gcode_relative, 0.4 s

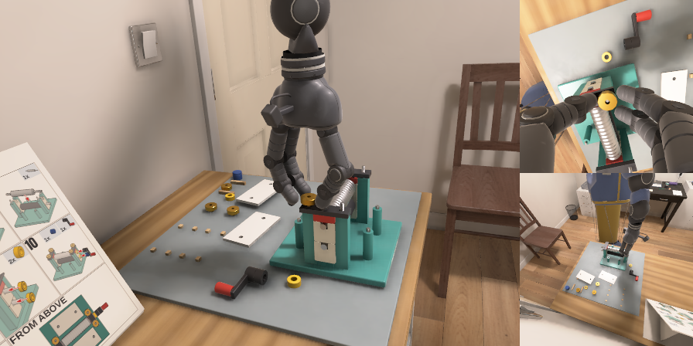R 746 25 147, -1 0 -100, 74 -68 -1, 25, tips 0 -24 177, 15 23 178, -15 23 178. Camera 778 612 429, 7 -92 -38, -100 -4 -8

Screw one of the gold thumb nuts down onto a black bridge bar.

G91 G1 X0.3 Y-1.0 Z-0.5 A0.0 B0.0 C9.7 S24.9
